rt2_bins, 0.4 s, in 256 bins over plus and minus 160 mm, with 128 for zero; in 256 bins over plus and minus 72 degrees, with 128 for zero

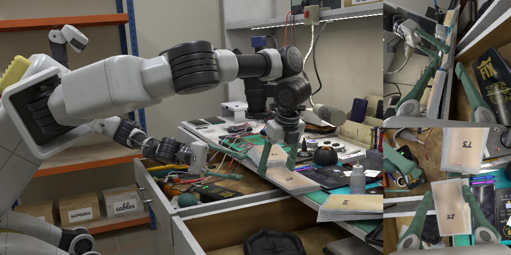R 704 -427 25, 3 37 -93, 100 -7 1, 83. L 626 -341 22, 59 -79 -14, -21 1 -98, 48. Camera 31 -1348 409, 40 89 -21, 90 -42 -8

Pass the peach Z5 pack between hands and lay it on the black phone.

0 122 129 128 128 128 131 91 128 128 128 128 128 128 156
